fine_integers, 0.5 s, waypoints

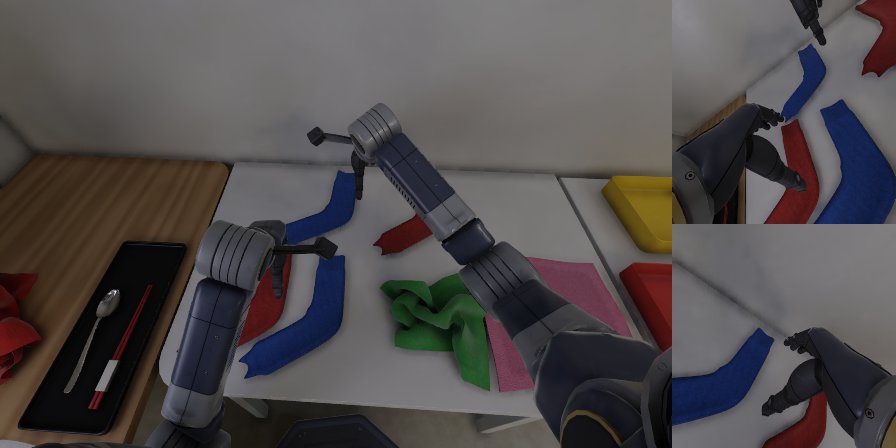R 650 -119 856, 0 0 -100, 98 -20 0, 96, tips 15 -11 124, 21 104 125, 4 104 125, -13 105 122, -28 103 103. L 426 67 861, 0 0 -100, -100 3 0, 96, tips 15 11 124, 21 -104 125, 4 -105 125, -13 -105 122, -28 -103 103. Base. Head -6 52. Camera 108 -8 1371, 62 -6 -78, -10 -100 0
64989,-11912,85614,-24280,-19892,-44,9600,1506,-1058,12351,2107,10412,12475,396,10442,12529,-1250,10507,12169,-2807,10278,10309,42591,6702,86119,21850,-22554,-42,9600,1514,1055,12353,2107,-10411,12476,403,-10485,12528,-1250,-10466,12164,-2807,-10277,10310,0,0,0,-977,8992

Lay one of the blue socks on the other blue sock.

66554,-11346,84398,-24282,-19889,-49,5249,1518,1498,12431,2099,7938,12549,402,7983,12531,-1247,8061,12169,-2754,8373,10909,45668,6493,84855,18705,-25231,21,5255,1526,-1501,12432,2100,-7937,12549,409,-8006,12531,-1247,-8001,12162,-2754,-8372,10910,-11,-13,-1,-973,8991
